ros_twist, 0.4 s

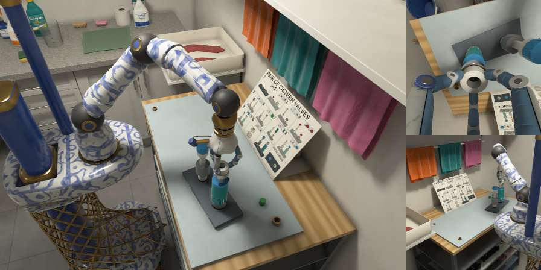R 445 -321 1096, 0 -1 -100, 66 75 -1, 40, tips 0 -27 146, 24 15 146, -24 15 146. Base. Camera 195 -873 1815, 23 68 -70, 95 -32 0

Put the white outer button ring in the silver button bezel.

twist: {linear: {x: 0.001, y: -0.001, z: -0.010}, angular: {x: 0.00, y: 0.00, z: 0.00}}
gripper: {position: 0.025}
thumb: {thumb_x: 0.000, thumb_y: 0.000, thumb_z: 0.000}
index: {index_x: 0.000, index_y: 0.000, index_z: 0.000}
middle: {middle_x: 0.000, middle_y: 0.000, middle_z: 0.000}
cmd_vel: {linear: {x: 0.000, y: 0.000}, angular: {z: 0.000}}
